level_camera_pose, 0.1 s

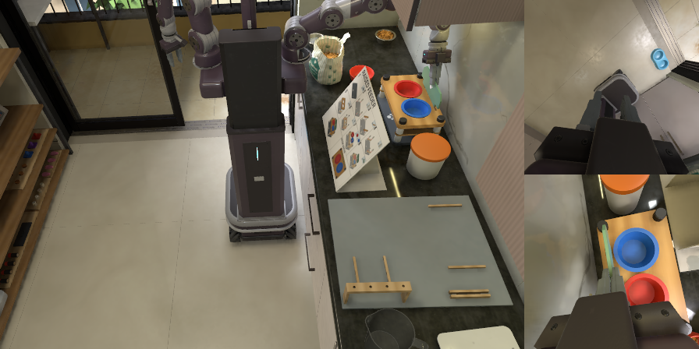R 649 1056 1346, 2 88 -47, -100 0 -4, 5. L -454 1149 1675, 0 100 0, 75 0 67, 36. Base. Camera 1260, -3 77 64, 100 4 0
R662764586502588453400500496005 L387787669500600500575500567036 B500500500

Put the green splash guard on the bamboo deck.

R662765587502588453400501496000 L386787669500600500575500567036
